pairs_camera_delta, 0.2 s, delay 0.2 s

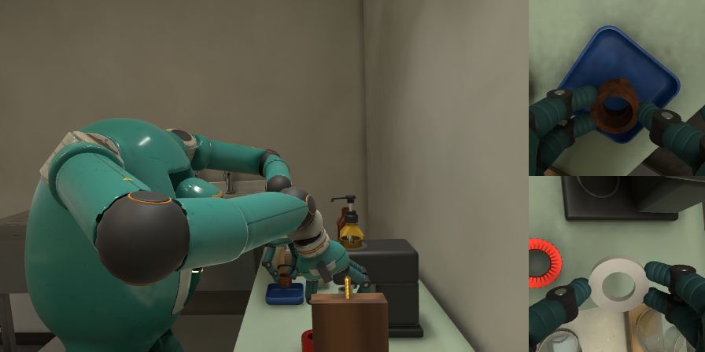R 154 239 747, 46 79 40, 89 -42 -19, 40, tips 0 -28 145, 12 29 147, -12 28 147. L 53 265 1058, 6 99 13, -87 12 -48, 28, tips 0 23 145, 12 -22 146, -12 -22 146. Base. Camera 460, -6 -99 -12

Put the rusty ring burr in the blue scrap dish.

R: position x=+0 y=+0 z=+0 grip=-15 thumb thumb_x=+0 thumb_y=+6 thumb_z=-1 index index_x=+0 index_y=-6 index_z=-1 middle middle_x=+0 middle_y=-5 middle_z=-1 | L: position x=+1 y=+4 z=+0 rotation rx=-0.1 ry=+0.1 rz=-0.2 grip=-15 thumb thumb_x=+0 thumb_y=-16 thumb_z=-5 index index_x=+0 index_y=+12 index_z=-4 middle middle_x=+0 middle_y=+13 middle_z=-4 | base forward=+0 left=+0 turn_left=+0.0
